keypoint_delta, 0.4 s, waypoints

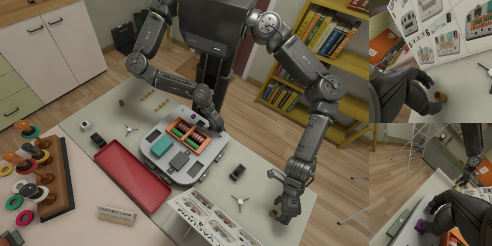R 176 740 497, 0 100 0, 77 0 -63, 21, tips 13 23 103, 20 57 105, 6 57 105, -8 34 54, -18 33 50. L 385 757 135, 0 100 -1, 8 1 100, 40, tips 12 -13 104, 20 -66 106, 5 -66 106, -8 -33 56, -18 -33 50. Base. Camera 813, 3 82 57, 100 -4 0

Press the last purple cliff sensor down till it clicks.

R499497498496500503503500497t500497502i500500500m500500500r500500501l501500500 L501502497500500505499500496t500500500i500500500r500500500l500500500 B500500500
